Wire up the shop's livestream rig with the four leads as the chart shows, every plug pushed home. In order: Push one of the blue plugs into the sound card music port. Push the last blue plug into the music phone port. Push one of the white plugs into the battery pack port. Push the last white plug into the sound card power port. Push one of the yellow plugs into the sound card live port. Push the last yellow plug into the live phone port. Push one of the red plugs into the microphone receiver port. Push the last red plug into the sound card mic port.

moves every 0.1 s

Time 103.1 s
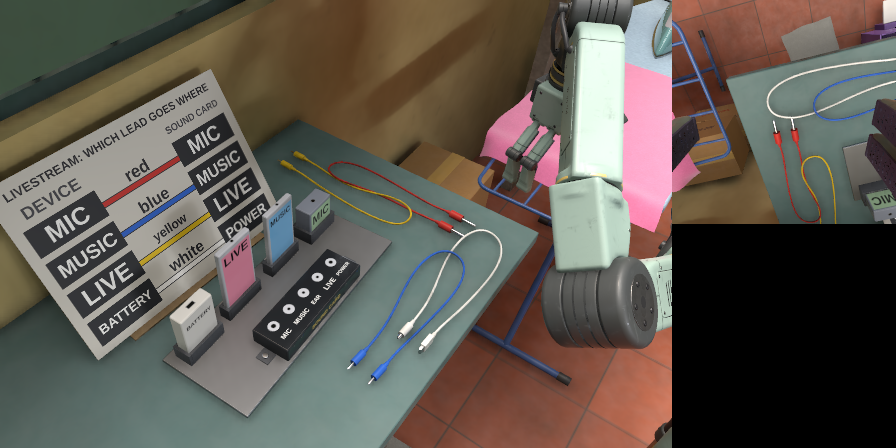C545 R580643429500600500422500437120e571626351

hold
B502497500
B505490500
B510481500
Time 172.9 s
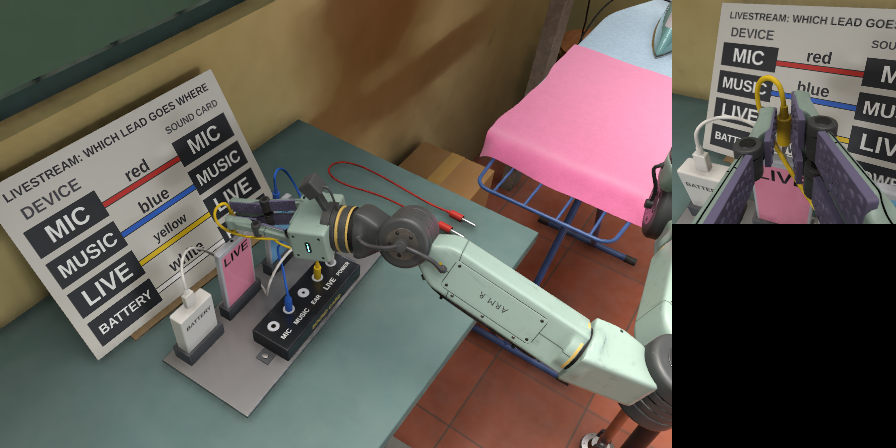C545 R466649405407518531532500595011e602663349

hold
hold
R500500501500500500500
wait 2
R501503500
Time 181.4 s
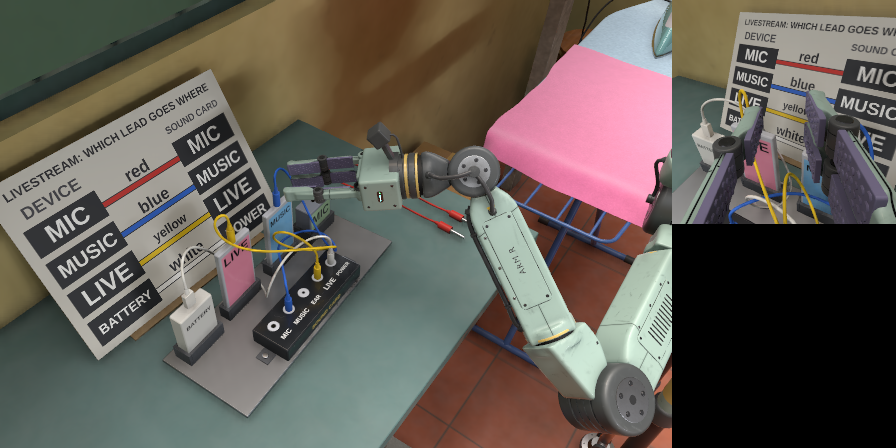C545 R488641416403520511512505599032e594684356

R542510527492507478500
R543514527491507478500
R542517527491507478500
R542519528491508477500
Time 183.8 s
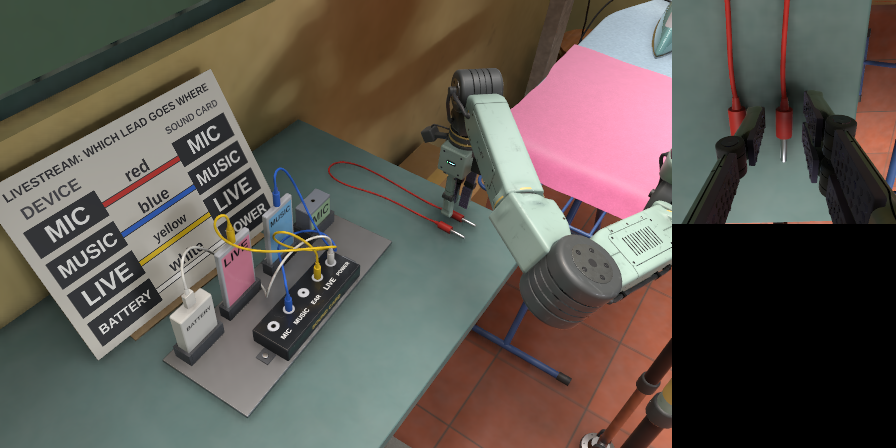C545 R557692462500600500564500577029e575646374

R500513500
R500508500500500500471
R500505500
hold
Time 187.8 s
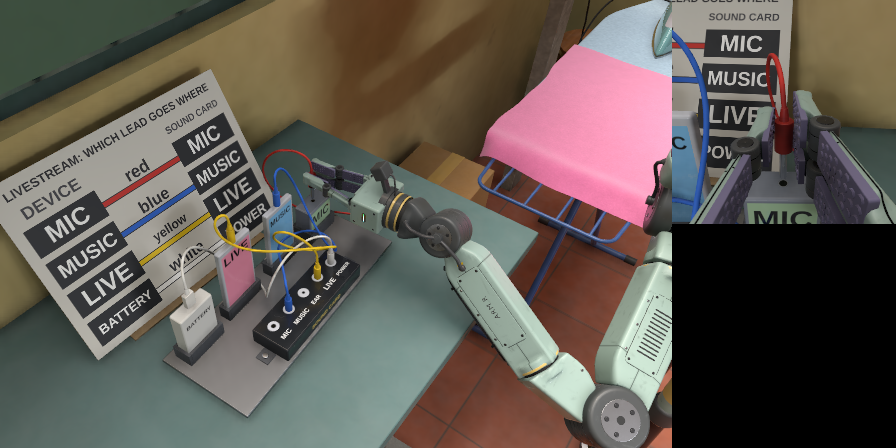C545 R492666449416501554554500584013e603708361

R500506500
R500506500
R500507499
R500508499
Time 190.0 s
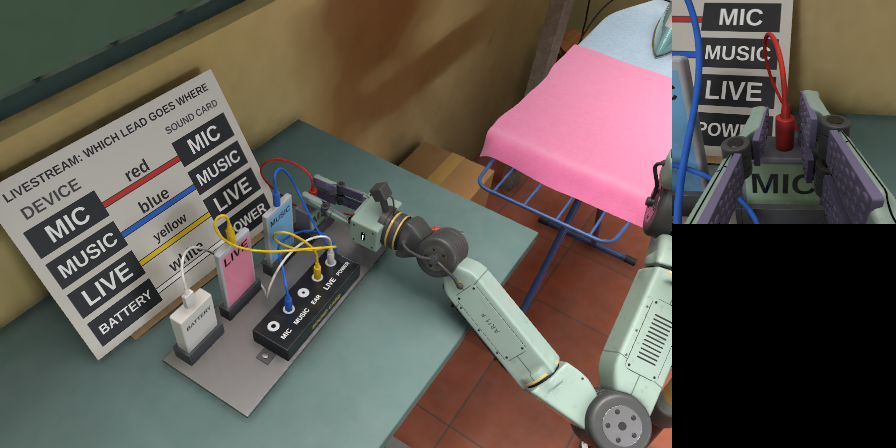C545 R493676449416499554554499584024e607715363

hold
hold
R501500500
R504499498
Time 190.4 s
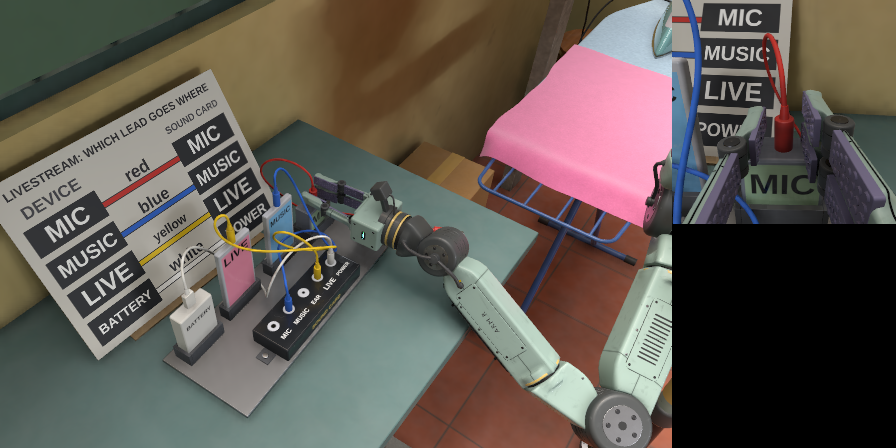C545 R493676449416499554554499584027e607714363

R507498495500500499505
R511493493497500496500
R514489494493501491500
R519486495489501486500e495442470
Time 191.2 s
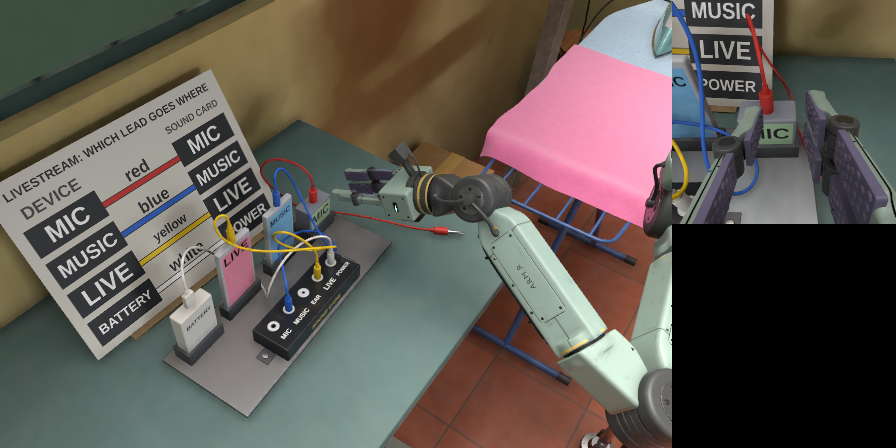C545 R508669445425543550556501583032e606679348

R525499502484502479500
R526500503483502478500
R526502504484502477500
R528503505483502477500
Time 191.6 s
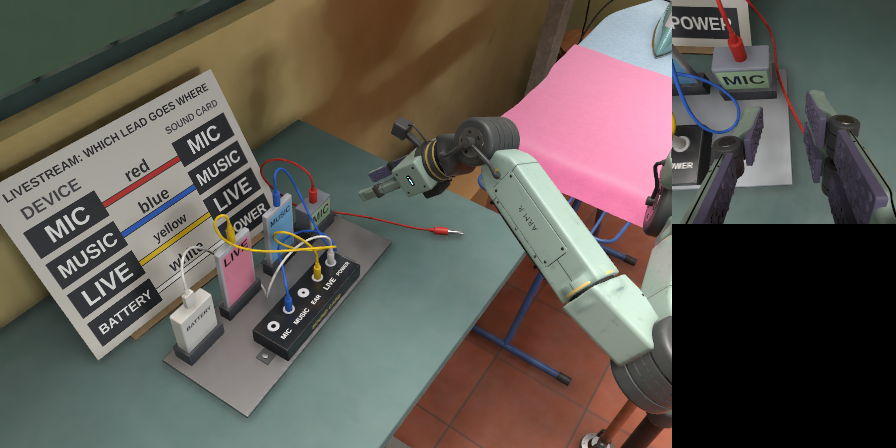C545 R519669447445574538559501581032e601655350

R528505505483502477500
R529506506483502477500
R530508507482501476500
R532511508482501476500
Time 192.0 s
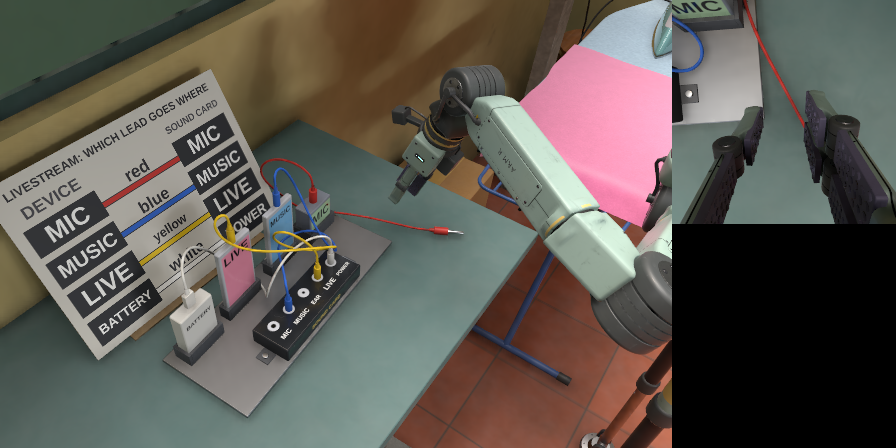C545 R532672449475595517561502579032e592638360

R533514509483502477500
R536520510486502481500
R536525512490501486500
R529527510494500492500
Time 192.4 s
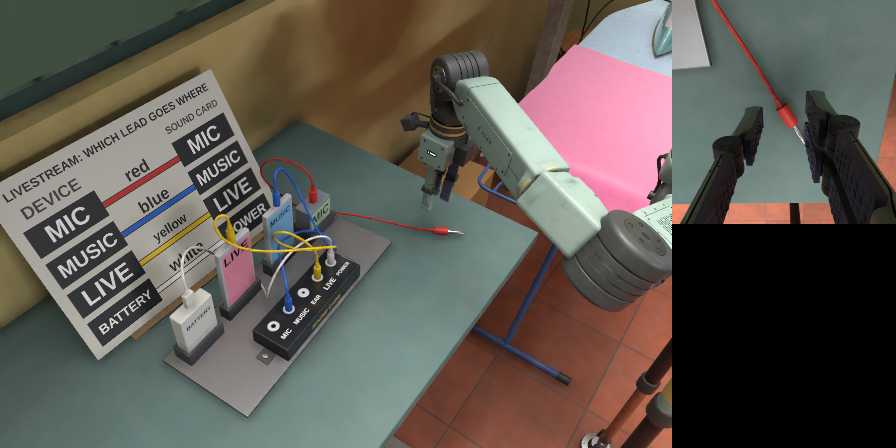C545 R545679453497600501563501578032e584631371

R517523506
R507513502
R502505501
hold
hold
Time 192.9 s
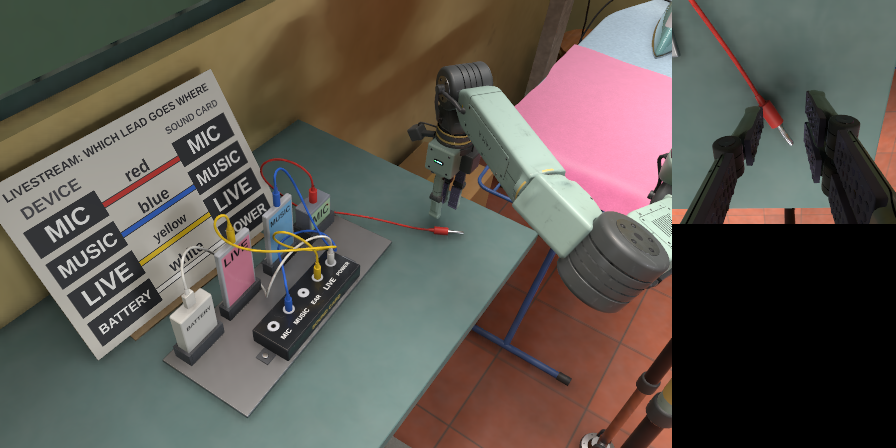C545 R550686455500600499562501578032e583632371

R498504497500490499497
R496508494500480499500e502504495
R495510492501474500500e500512494
R495510493501474500500e501511493
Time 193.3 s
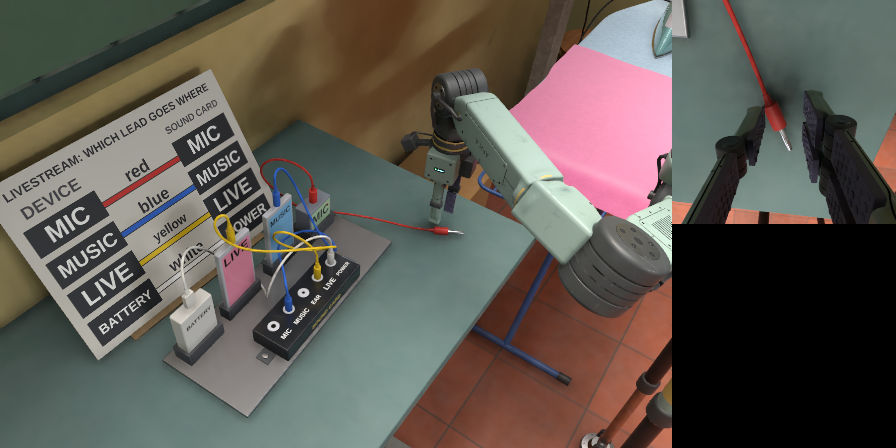C545 R549688453501600500543500590029e584634370

R495509493500474500500
R495510494500476500500
R497513496500485500500
R499515498
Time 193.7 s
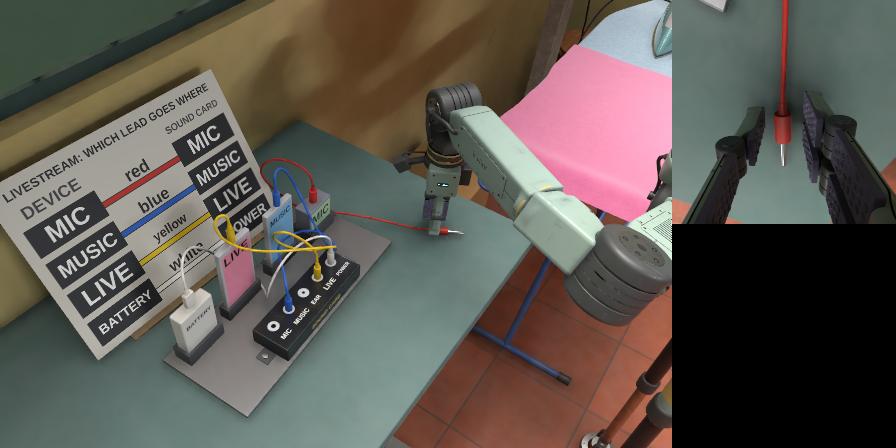C545 R547693450501600501512499599029e585635368

R500513500
R500509500500500500470
hold
hold
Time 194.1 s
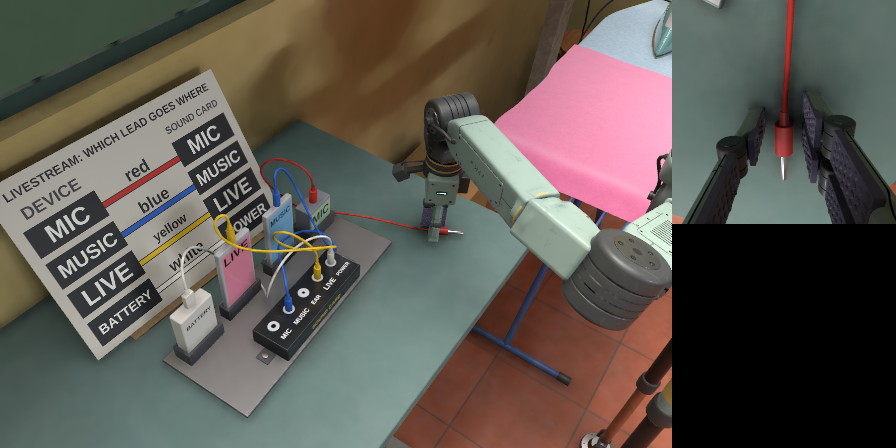C545 R547697450501600500512500599026e584636368

hold
R500501501
hold
hold
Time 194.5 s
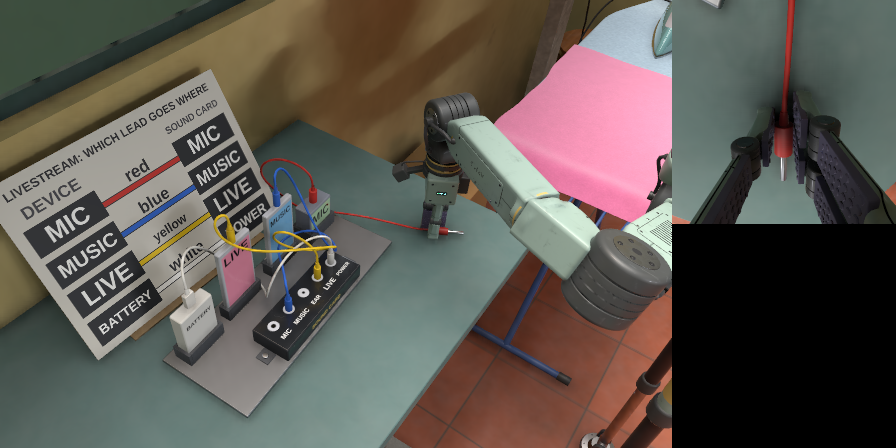C545 R547697450501600500512500599013e584636368

hold
hold
hold
R495488502
R490474504
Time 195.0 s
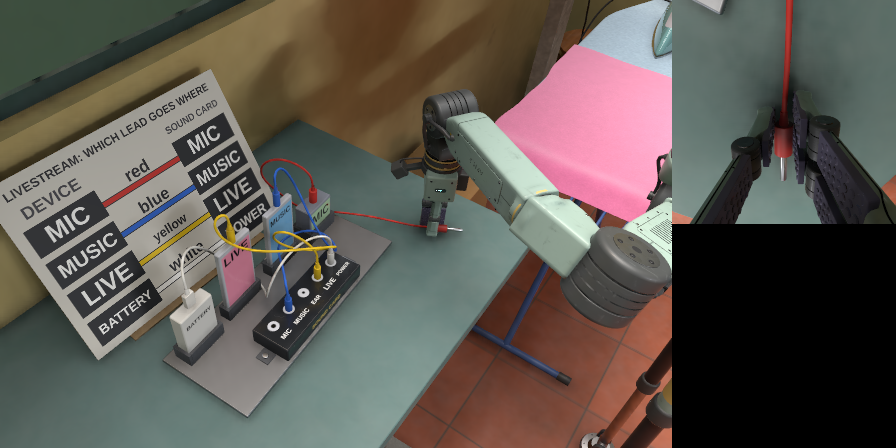C545 R545693451501600501512499599013e584636368

R483458505500500502500
R479450504501501503500
R475445501502502508500e500489507
R472445497504503512500e500501499
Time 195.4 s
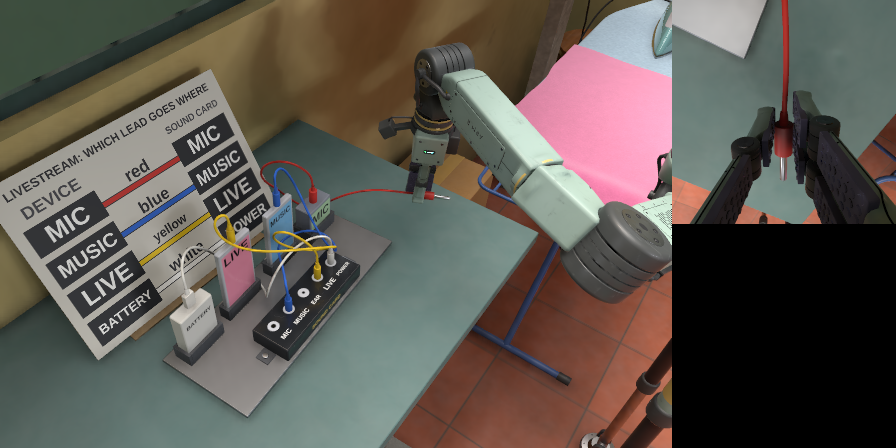C545 R536673452493600503514498599013e584629372

R469448491506504517500e506503492
R468452486507505520500
R467456482508505523500
R467460480509505524500
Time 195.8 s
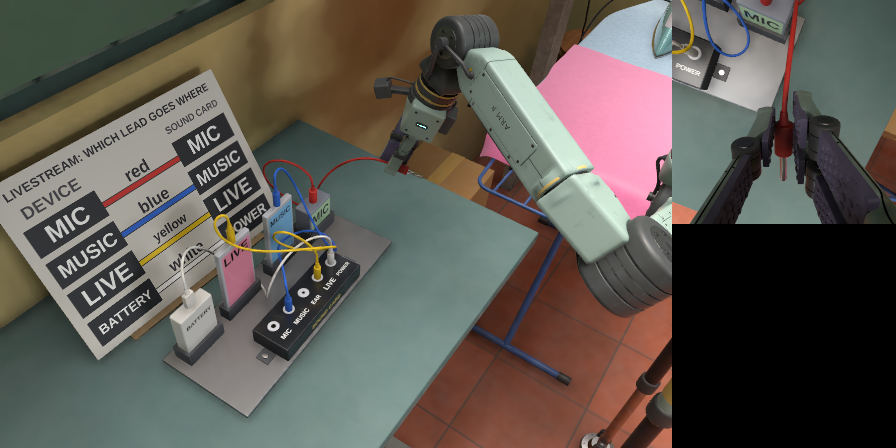C545 R523653446466593515522493597013e588630368

R467466477509505525500
R468471474509506525500
R468474471510506526500
R468478470510506526500
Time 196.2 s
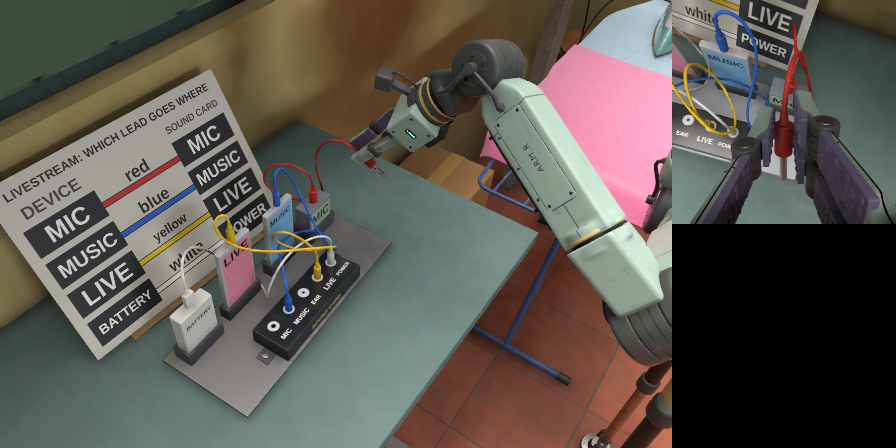C545 R512642436441576528532490594013e596640357

R469483468510506527500
R470487467510506527500
R471492466510506526500
R472497466509506525500
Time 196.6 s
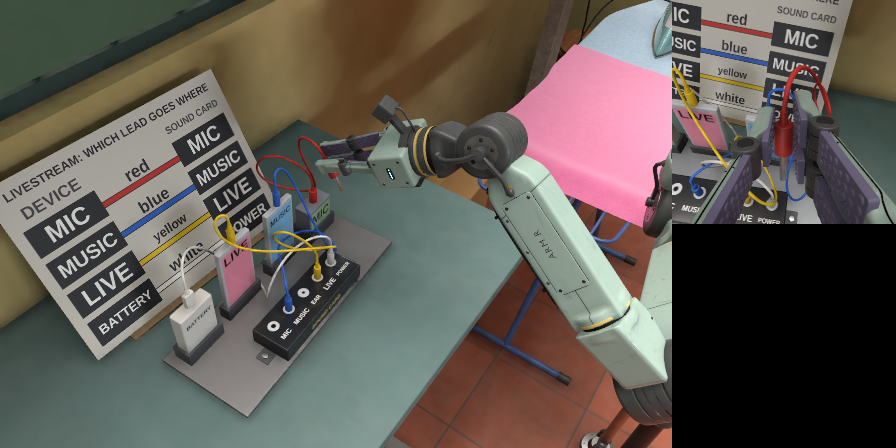C545 R498636421420541544545492589013e603662349

R473502466509505524500
R476506467508505521500
R478511468507504518500
R479516469506503516500
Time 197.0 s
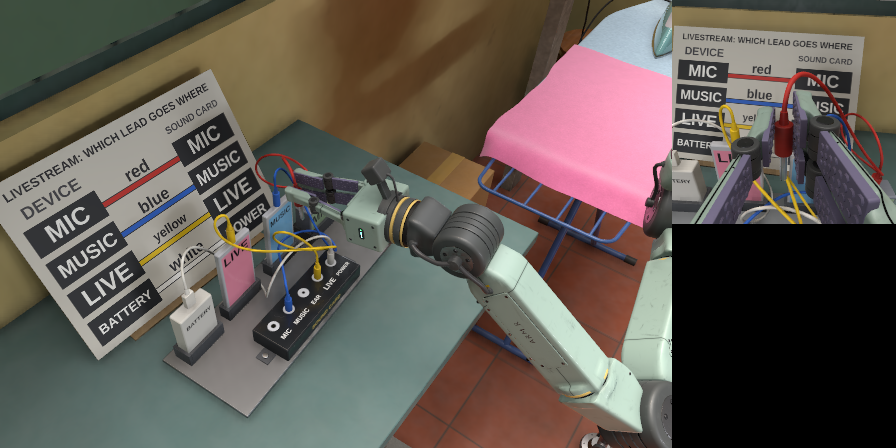C545 R488639407416511552553498585013e605686350

R480522470505502512500
R481530469503502507500
R484540469501501503500
R487548472
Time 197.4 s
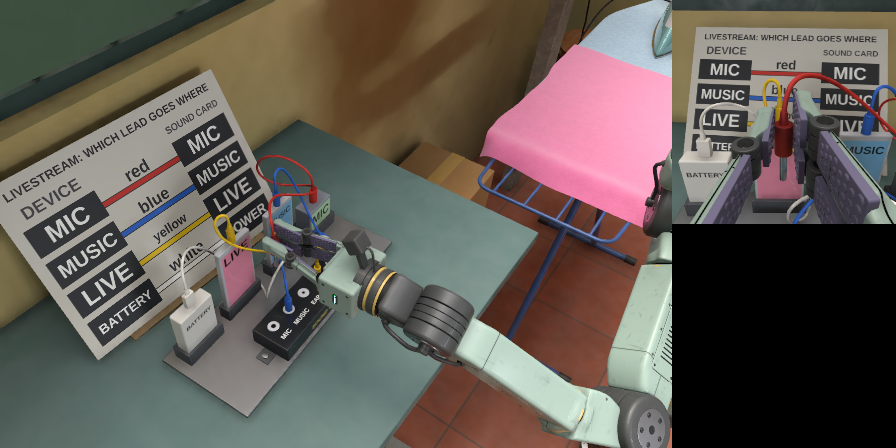C545 R481653394416501555555500584013e606702356

R491553479
R495556484
R498545491500500500500
R500531496
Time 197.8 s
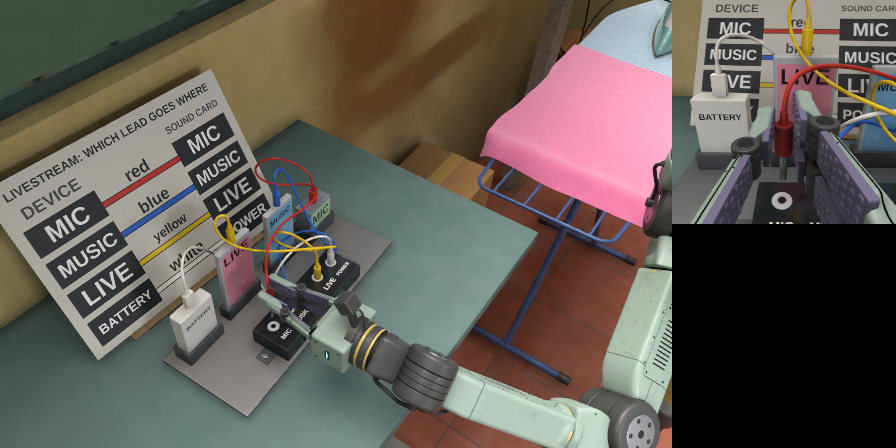C545 R479673388416501555555500584013e609714361

R501517499
hold
hold
hold
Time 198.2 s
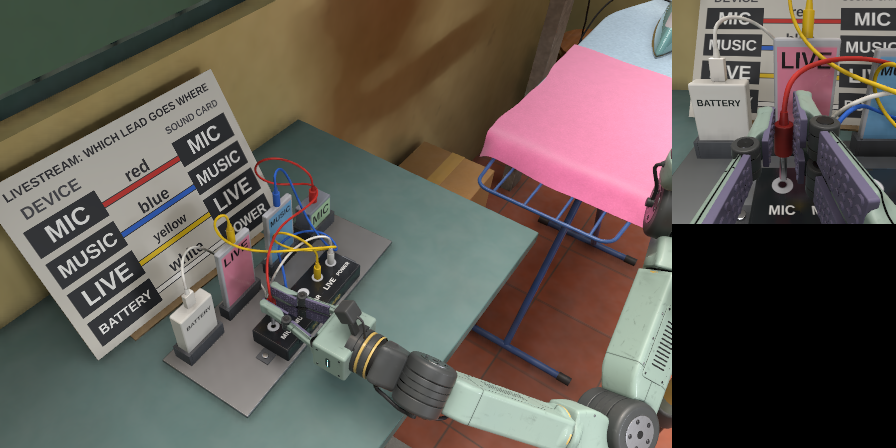C545 R479676388416501555555500584013e610717363

R500501499501500500500
R500503498501500501500
R500505499
R500505500
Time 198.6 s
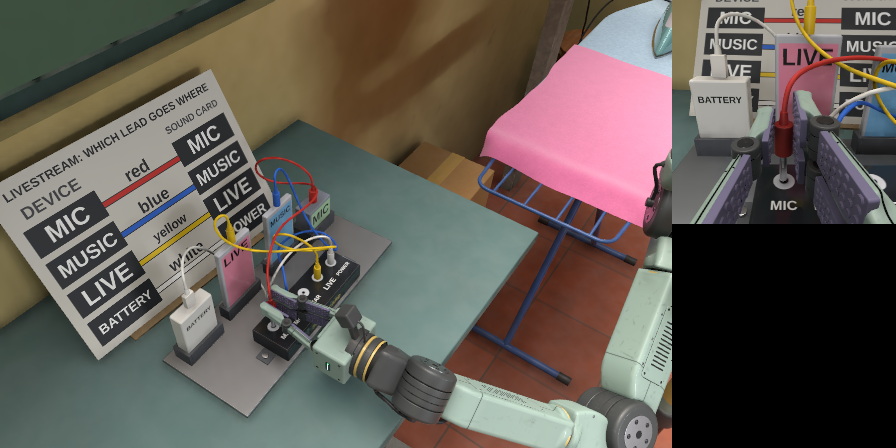C545 R479677387416500555555500584013e611718363

R500507500
R500508500
R499510500
R500509500
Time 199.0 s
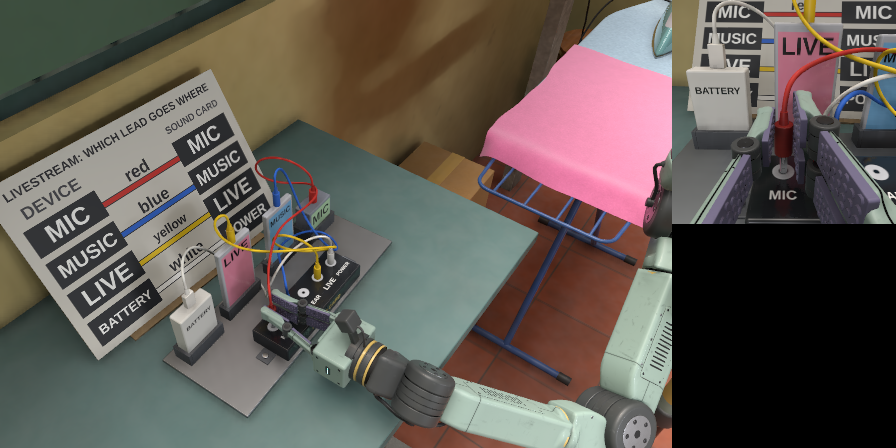C545 R479680388416500555555499584013e611720364

R500510499
R499512500500500499500
R499511500
R499513500499500498500
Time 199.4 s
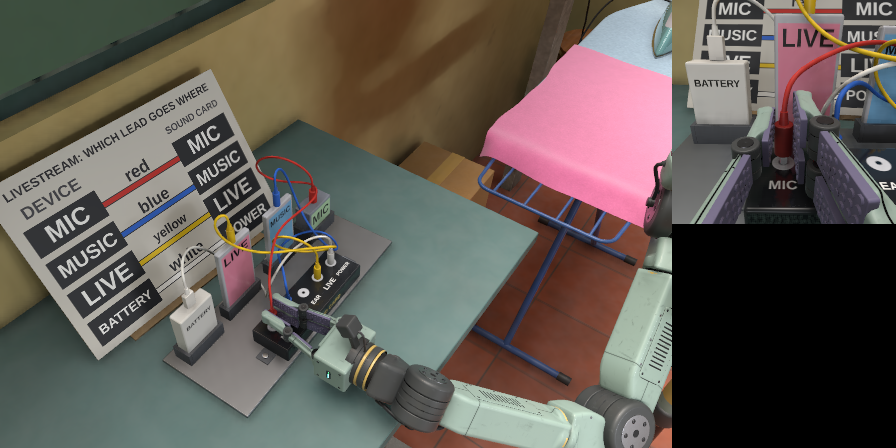C545 R479682387416499555555499584013e612721366

R499516500
R499516500498500497500
R499511500
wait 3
R499505500500500498500
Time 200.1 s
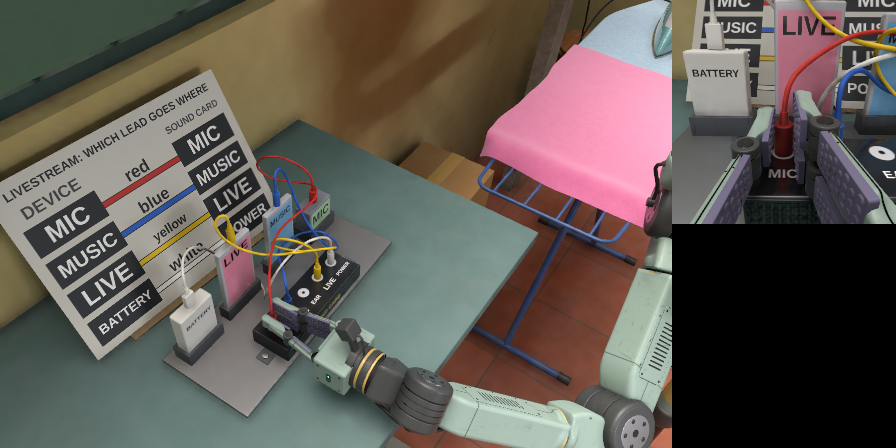C545 R479685387416500554554500584013e612722366

R499502500500500499515
R500501500
R500499499
hold
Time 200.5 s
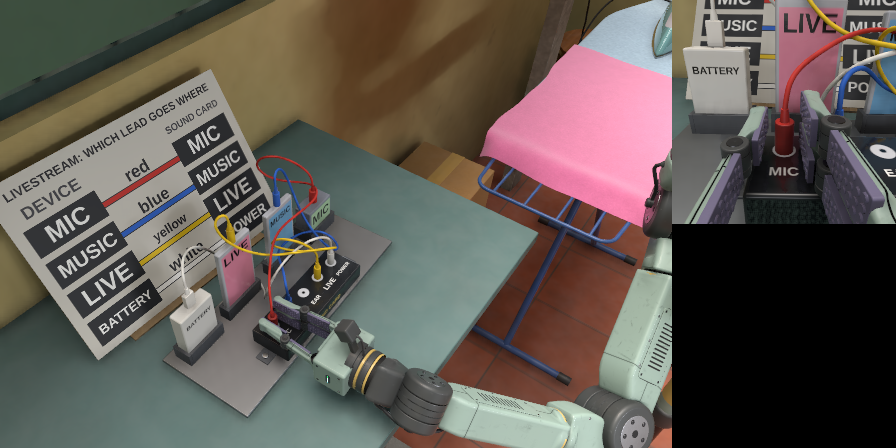C545 R479685387416500554554499584024e612722366

R500500500500500500500
R503500498
R508497495
R515489490
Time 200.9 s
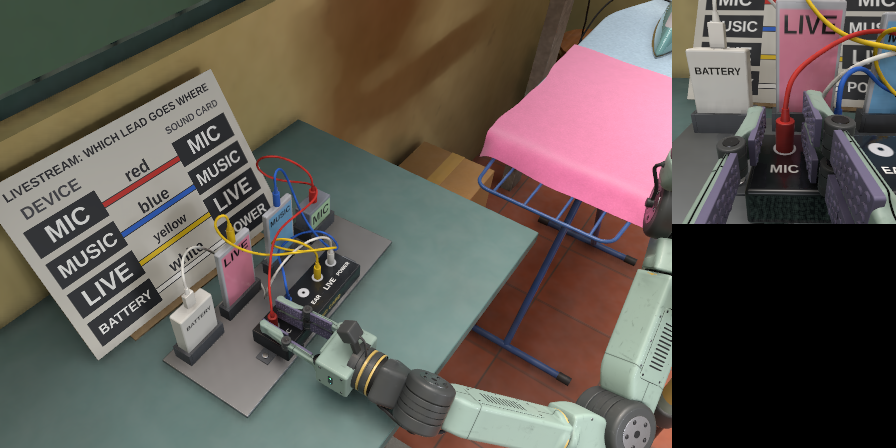C545 R481684386416500554554499584028e613723366

R522481487
R532471483500503500500
R540464482500506500540
R544460485500511500540
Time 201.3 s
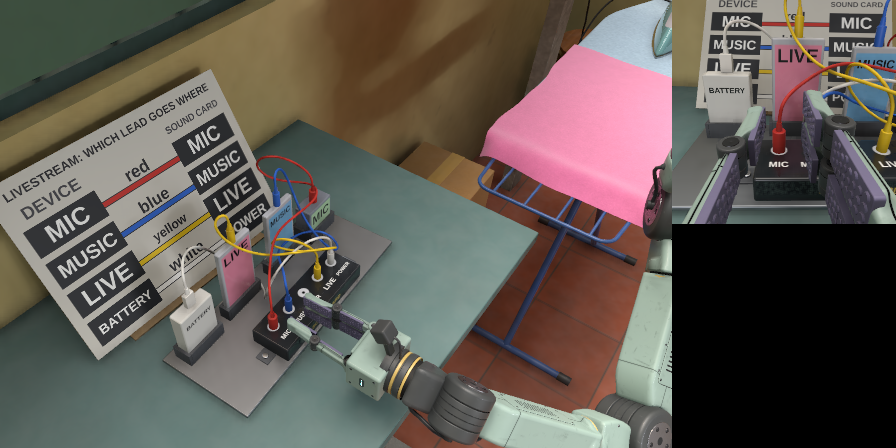C545 R493673380418500557557499582030e619720361

R544461491500515500540
R535470497500516500540
R523481502500514501540
R511491504500509501540
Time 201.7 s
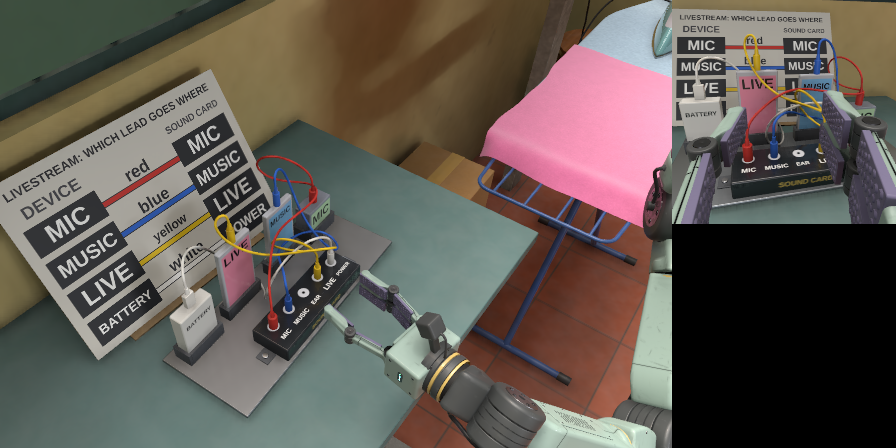C545 R508661378431500572572499569062e621713356

R504497502500504500540
R500500500500501500540
R500500500500500500540
hold
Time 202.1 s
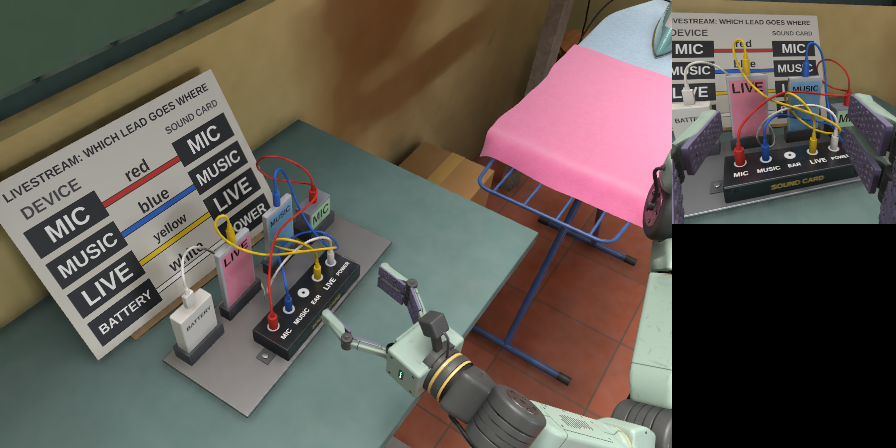C545 R509660379433500574574500567093e620713356

hold
hold
hold
hold
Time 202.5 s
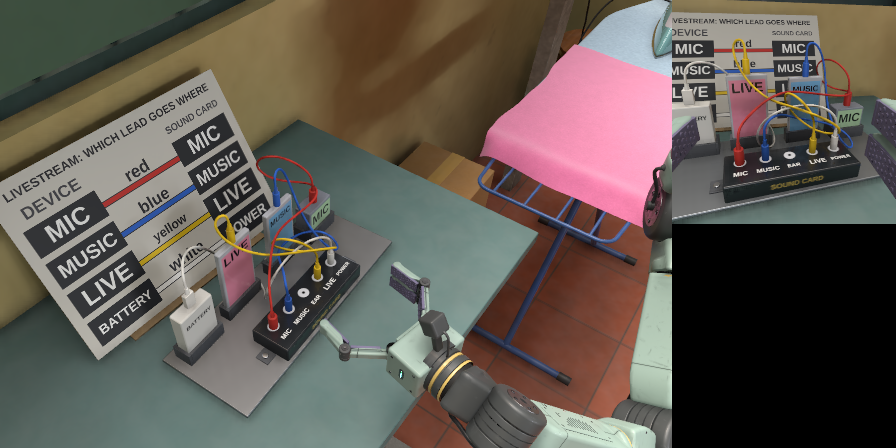C545 R509660379433500574574500567119e620713356

hold
hold
hold
hold
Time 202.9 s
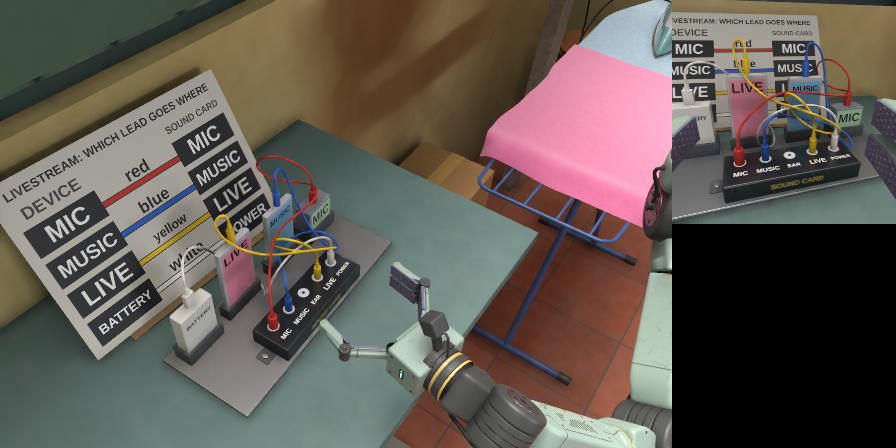C545 R509660379433500574574500567119e620713356

hold
hold
hold
hold
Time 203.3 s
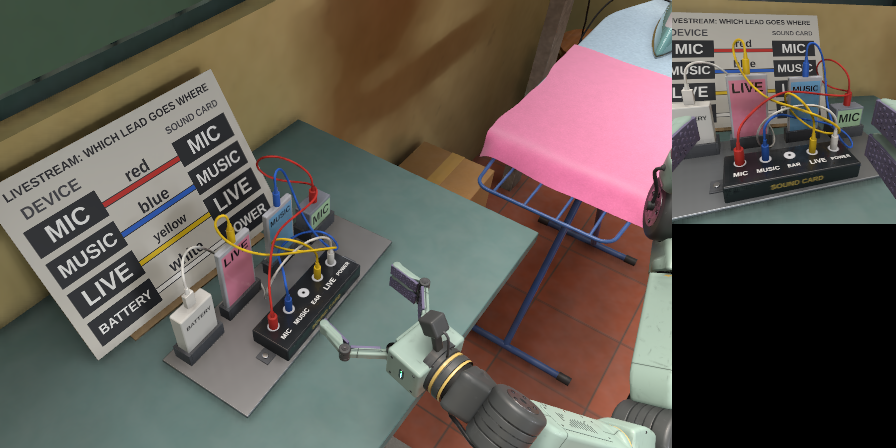C545 R509660379433500574574500567119e620713356

done
